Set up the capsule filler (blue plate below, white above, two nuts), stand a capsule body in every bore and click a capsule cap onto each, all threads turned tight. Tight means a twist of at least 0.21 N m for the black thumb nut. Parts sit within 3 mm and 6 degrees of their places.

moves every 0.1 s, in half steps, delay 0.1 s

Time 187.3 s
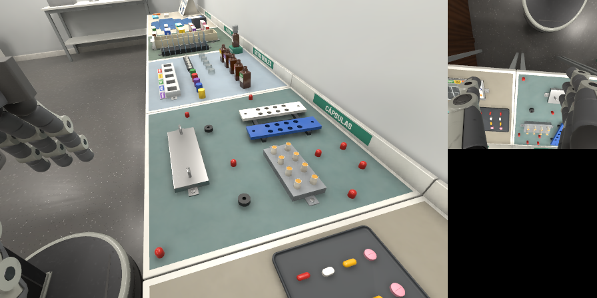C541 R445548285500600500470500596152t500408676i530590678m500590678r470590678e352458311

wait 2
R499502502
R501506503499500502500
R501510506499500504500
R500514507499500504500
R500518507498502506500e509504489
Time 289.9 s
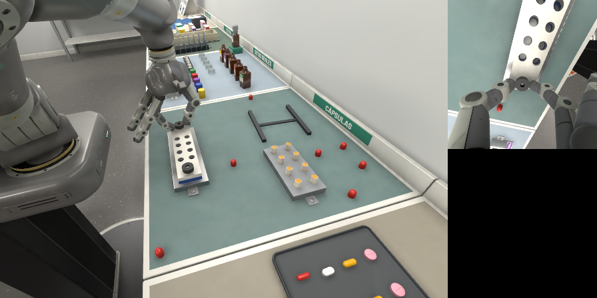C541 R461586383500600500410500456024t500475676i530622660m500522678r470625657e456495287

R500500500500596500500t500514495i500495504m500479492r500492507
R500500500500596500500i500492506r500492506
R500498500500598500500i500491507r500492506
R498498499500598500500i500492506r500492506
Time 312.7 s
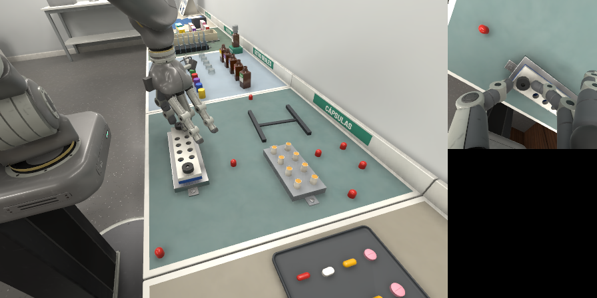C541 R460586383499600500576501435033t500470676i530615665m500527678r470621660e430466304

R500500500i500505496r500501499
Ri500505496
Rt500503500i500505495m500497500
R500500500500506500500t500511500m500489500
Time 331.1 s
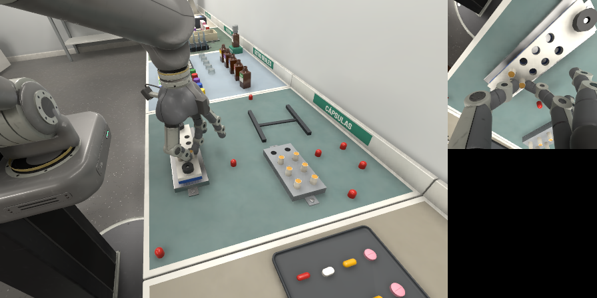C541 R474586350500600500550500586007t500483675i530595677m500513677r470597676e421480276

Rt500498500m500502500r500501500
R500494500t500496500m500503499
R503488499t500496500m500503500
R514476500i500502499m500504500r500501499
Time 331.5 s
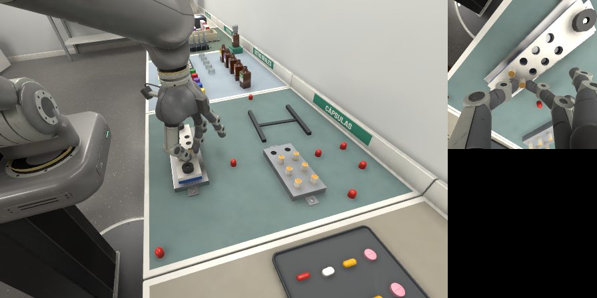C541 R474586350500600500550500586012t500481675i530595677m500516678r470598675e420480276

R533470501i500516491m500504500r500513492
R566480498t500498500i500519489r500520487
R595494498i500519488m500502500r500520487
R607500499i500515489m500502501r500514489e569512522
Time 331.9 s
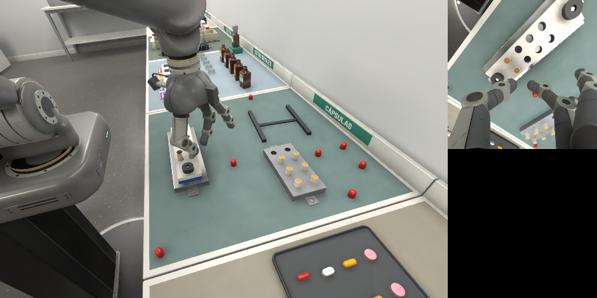C541 R482581350500600500551500586019t500478675i530607670m500520677r470608669e423479278

R604500499t500499501i500512491r500508493e569520519
R602500498r500505496e567520523
R607500499i500504497e564522526
R607500499i500501499e563526528
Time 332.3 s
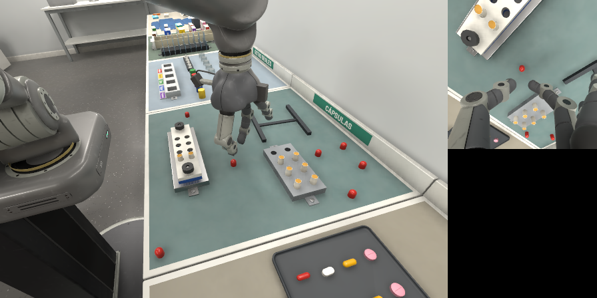C541 R505581350499600500551500586022t500476676i530623658m500522678r470623658e439482284

R605500498e563530528
R605502498e564532530
R599506499i500502498e560532533
R568524499i500503497r500500499e544532520
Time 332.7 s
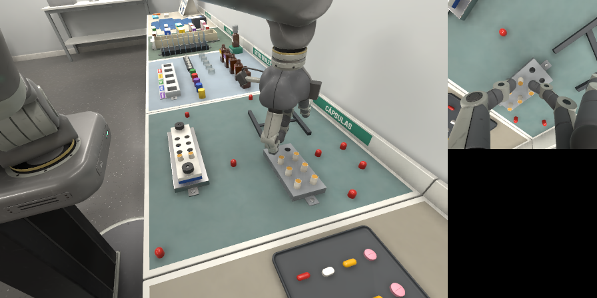C541 R529581349499600500551500586022t500476676i530622659m500522678r470624657e454489290

R534540499
R513540499r500501499
R504530501
R499516502
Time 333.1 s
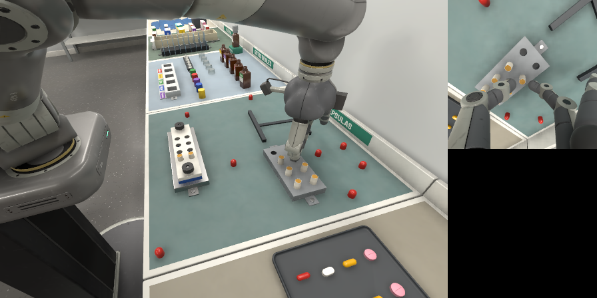C541 R539587349499600500550501586022t500476676i530622659m500522678r470624657e461495293

hold
hold
R497502501t500505500i500503497m500495500
Rt500506500
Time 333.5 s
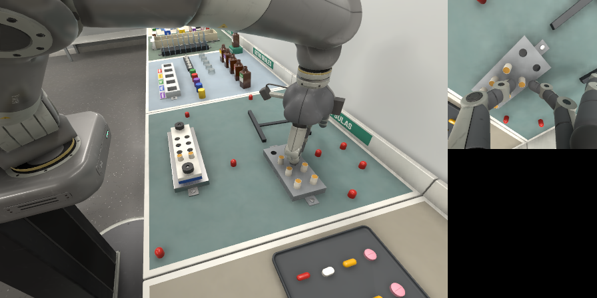C541 R539590349500600500550500586022t500476676i530622659m500522678r470625657e462496293

R498502499t500506500m500494500
Rt500506500i500503497m500494500
Rt500506500m500494500
Rt500501499m500498499
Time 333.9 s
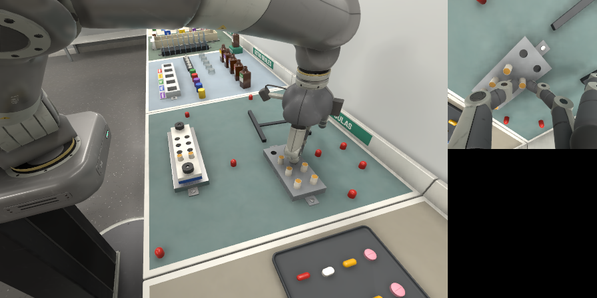C541 R539590349500600500550500586011t500482676i530621660m500516678r470625657e462496293

Rt500504498i500502498m500494497r500498502
Rt500506497i500499501m500488495r500493506
Rt500509496i500495504m500486494r500493506
R500496500i500493506r500492506
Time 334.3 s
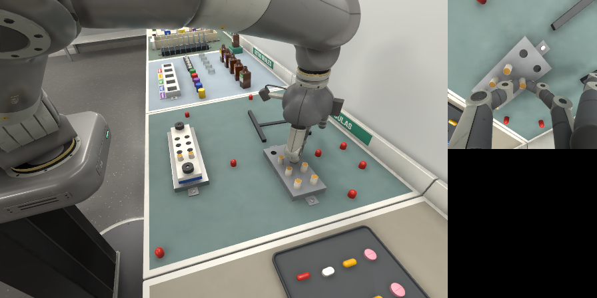C541 R539590349500600500550500586008t500483676i530620661m500515678r470623659e462496293

R500478500i500492506r500492506
R497456501i500493505r500492506
R482440502i500495503r500492505e476472501
R465436503r500492505e464466493
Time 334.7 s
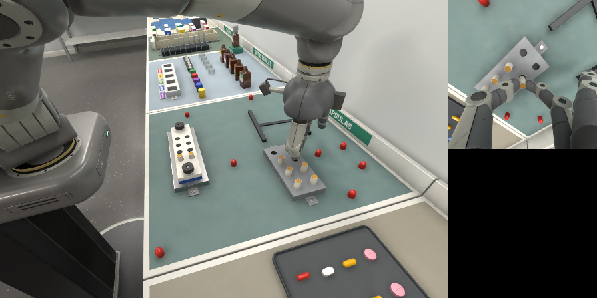C541 R539585349500600500550500586007t500484675i530610669m500514678r470613666e460494294

R435458504i500501499r500492505
R411486508r500492505
R401500508r500492505e441470473
R401500508e441476473
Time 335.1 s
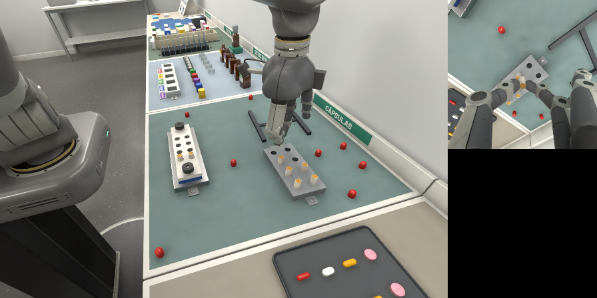C541 R525576350501600500550500586007t500484675i530603673m500514678r470604672e449485290

R401500508e442476476
R400500510e442478478
R400502510t500508497r500500499
R401502508
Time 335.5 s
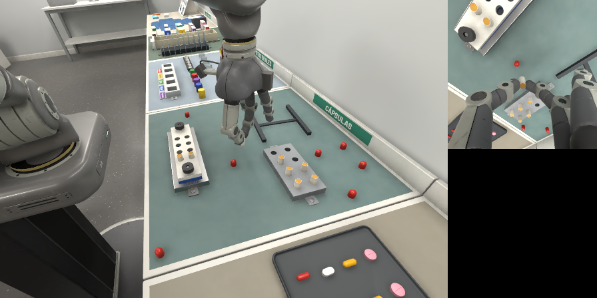C541 R505576352501600500550500586007t500484675i530603673m500514678r470598675e436479285

R401500508
R401498508r500497501e446498473
R402500509
R408504508
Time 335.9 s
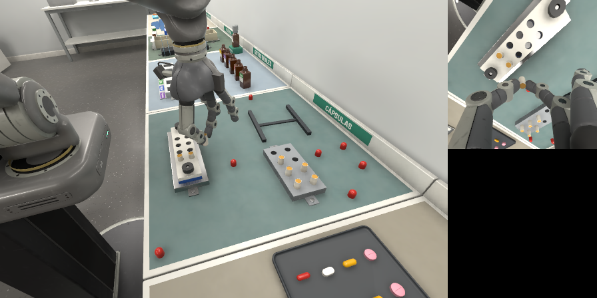C541 R483576354501600499550500586007t500484675i530603673m500514678r470598675e422476280

R433516506
R462526503
R486518503
hold
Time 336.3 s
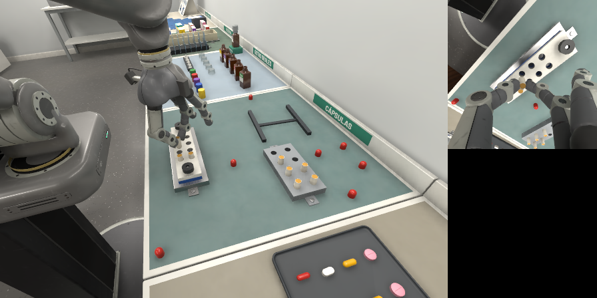C541 R465580356501600500551500586007t500484675i530603673m500514678r470595676e416477277

R500500500
hold
R500500500
R499504502
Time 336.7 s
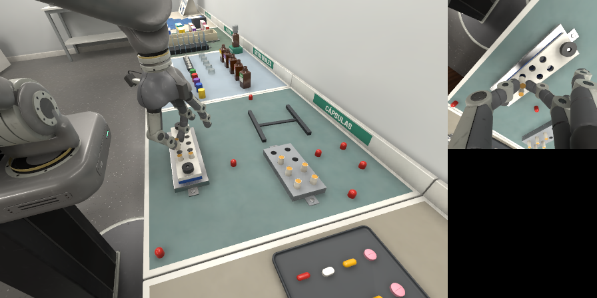C541 R465580356500600500550500586007t500484675i530603673m500514678r470595676e416478277

R502508501
R502514501
R500520500
R500518500
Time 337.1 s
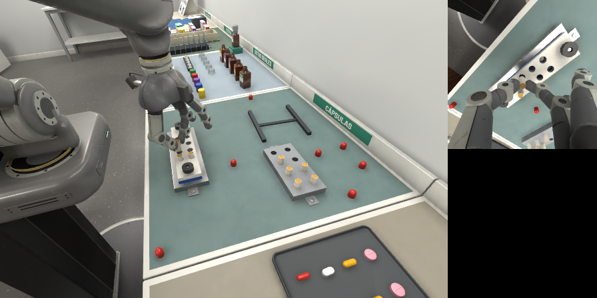C541 R465582356500600500551500586007t500484675i530603673m500514678r470595676e417478277

R500514500
R498510499
R498508499
R500504500
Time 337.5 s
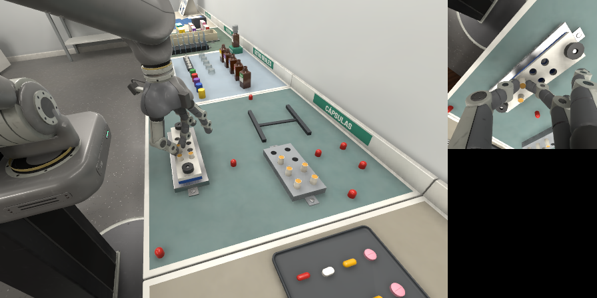C541 R465586356500600500551500586007t500484675i530603673m500514678r470595676e419478278

R500502500
hold
hold
Rt500506498i500504497m500489496
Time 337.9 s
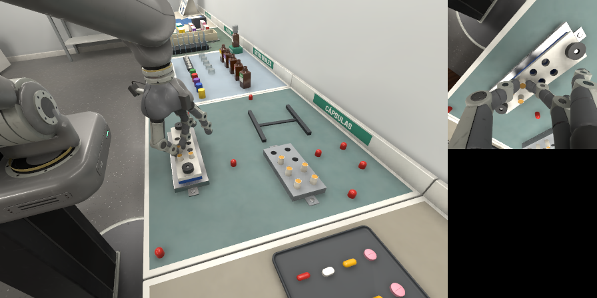C541 R465586356500600500550500586007t500484675i530603673m500514678r470595676e419478278

Rt500502500i500502499m500496499
Rt500499500i500501500m500501500
R500498500t500498500m500502500
R500494500t500497499m500503499
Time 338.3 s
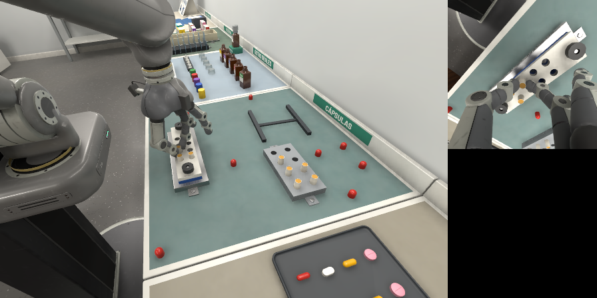C541 R465586356500600500550500586009t500483676i530603674m500515678r470595676e419478278

R503488499t500496500i500499500m500504500
R516476498t500495500i500511493m500505500r500514493
R535470494i500514491r500520489
R566480491i500513491r500522486
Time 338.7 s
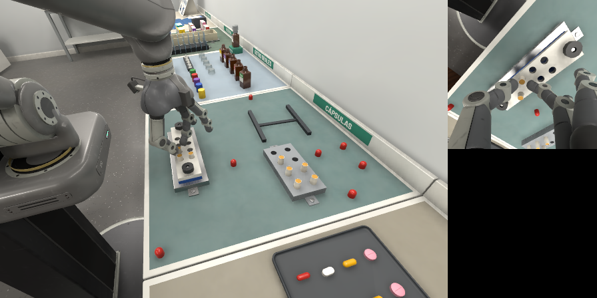C541 R465584356500600500550500586015t500480676i530602674m500518678r470595676e418478278

R593494487i500508494r500515489
R604500485t500499500i500508493r500511491
R604500485i500507494e557512516
R604498485r500504497e558518514
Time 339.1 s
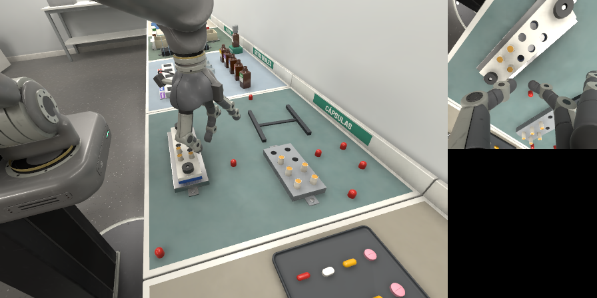C541 R485581353499600500550500586021t500477676i530619662m500521678r470620661e426477281

R604500485i500505496r500502498e558518517
R605500486i500505496e558520517
R605500486e560524518
R604502485e559528520
